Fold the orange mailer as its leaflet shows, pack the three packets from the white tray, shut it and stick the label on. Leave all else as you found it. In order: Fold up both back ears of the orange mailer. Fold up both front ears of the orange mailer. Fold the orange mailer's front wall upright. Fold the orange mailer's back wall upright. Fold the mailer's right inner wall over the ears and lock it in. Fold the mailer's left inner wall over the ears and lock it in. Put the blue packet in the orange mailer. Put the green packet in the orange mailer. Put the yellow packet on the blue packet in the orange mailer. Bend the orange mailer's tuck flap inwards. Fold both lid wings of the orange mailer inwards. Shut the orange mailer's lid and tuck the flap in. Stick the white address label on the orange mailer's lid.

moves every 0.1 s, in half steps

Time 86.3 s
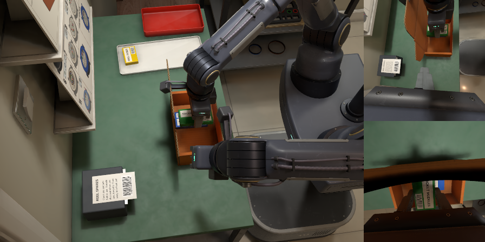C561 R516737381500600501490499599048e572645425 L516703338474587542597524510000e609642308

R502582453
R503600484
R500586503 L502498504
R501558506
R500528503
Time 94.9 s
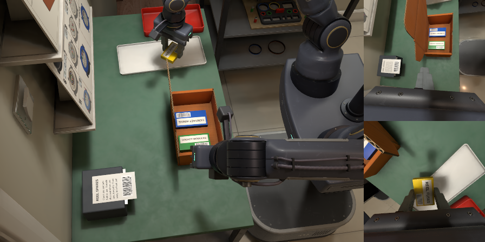C561 R499738445499600500415499552044e570643461 L516703338474587542597524510000e609641308

R580482452501562498500
R563486435501558498500
R544492415498554499500
R524498398498548499500
R511500392500544500500
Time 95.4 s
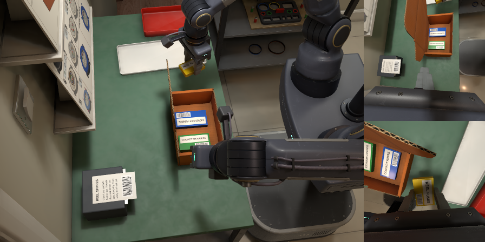C561 R514735428500600500451500587044e577638453 L516703338474587542597524510000e609642308

R502500390500540500500
R501504392500538500500
R501516398499536502500
R503534407499534502500
R503564443499522502500
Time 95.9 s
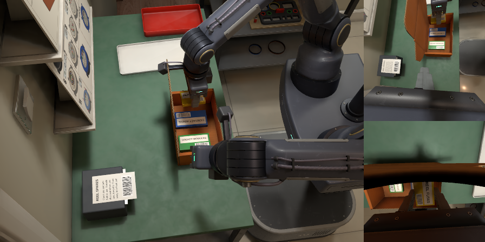C561 R514739399500600501486499599044e573642435 L516703338474587542597524510000e609641308

R501588477
R500580500
R500552503
R502530501
R503518503500500500510
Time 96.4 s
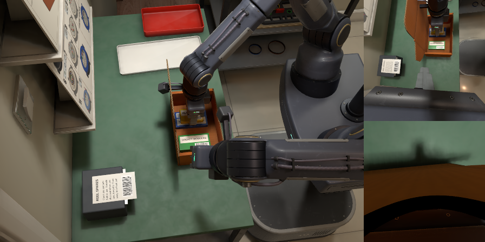C561 R514755396500600501490499599044e566648429 L516703338474587542597524510000e609641308

R503506503500500500509
hold
hold
hold
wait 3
R502466501
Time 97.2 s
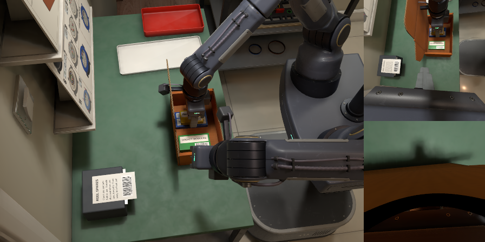C561 R514756396500600501490499599053e566648429 L516703338474587542597524510000e609641308

R502434501
R502414501
R501420506498496499497
R501424524491476495500
R502432545486454491500
